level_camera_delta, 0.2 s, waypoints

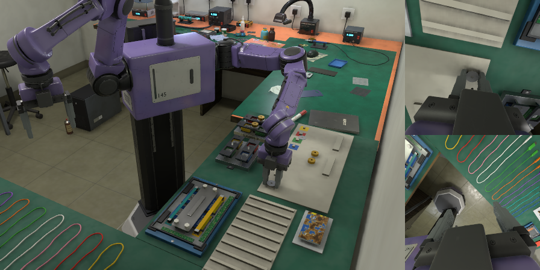R -394 473 803, 0 100 0, -88 0 -47, 94. L 215 741 905, 0 100 0, -88 0 47, 29. Base. Camera 1563, 0 53 85, 100 1 0

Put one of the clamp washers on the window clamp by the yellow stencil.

R500500500 L500499500500500500494 B500500500
